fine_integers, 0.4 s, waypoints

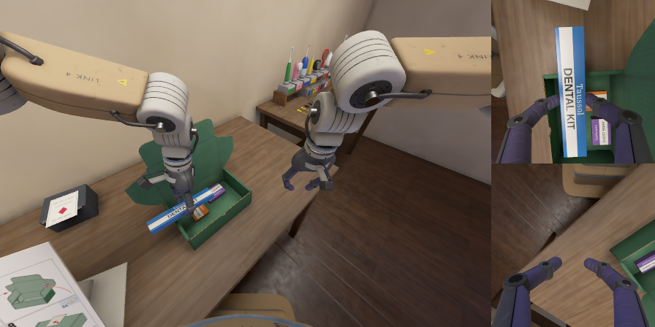R 391 -152 191, 10 0 -99, 0 100 0, 31, tips 0 -24 146, 0 23 147. L 356 178 145, -16 14 -98, 75 67 -3, 31, tips 0 23 146, 0 -24 146. Base. Head 0 44. Camera 107 0 558, 72 0 -70, 0 -100 0
39062,-15232,19149,-64,30377,0,3082,0,-2422,14568,0,2320,14660,35584,17771,14468,-12023,-26749,-855,3089,0,2349,14576,0,-2400,14597,0,0,0,17,7678

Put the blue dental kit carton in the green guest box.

39050,-15284,19144,-67,30367,5,3143,0,-2407,14565,0,2352,14668,41325,11055,12061,-12068,-27622,312,1589,0,1619,14331,0,-1201,14268,12,-4,-1,21,7674
